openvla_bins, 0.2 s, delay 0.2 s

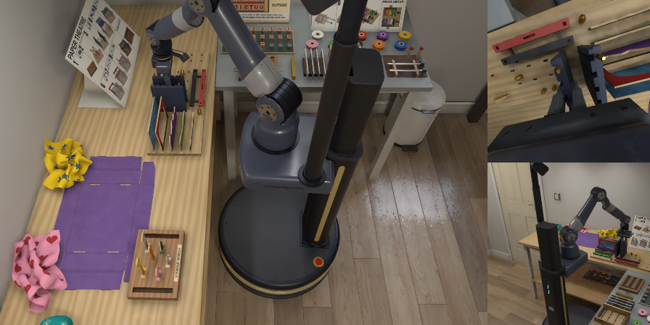R -287 -314 1610, 0 56 83, -1 83 -56, 15. Base. Camera 1293, 0 -56 -83

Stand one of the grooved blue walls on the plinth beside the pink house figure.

128 124 123 128 128 128 1 128 128 128
